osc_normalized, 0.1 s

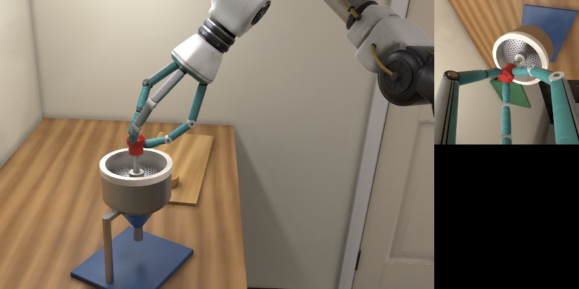R 517 -405 266, 56 -21 -80, -2 96 -27, 23, tips 0 -18 198, 16 9 199, -15 8 199. Base. Camera 849 322 617, -51 -75 -41, -84 55 5

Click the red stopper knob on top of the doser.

[0.000, 0.000, 0.000, 0.000, 0.000, 0.000, 0.67, 0.000, -0.022, -0.004, 0.014, 0.010, -0.003, -0.015, 0.011, -0.004, 0.000, 0.000, 0.000]
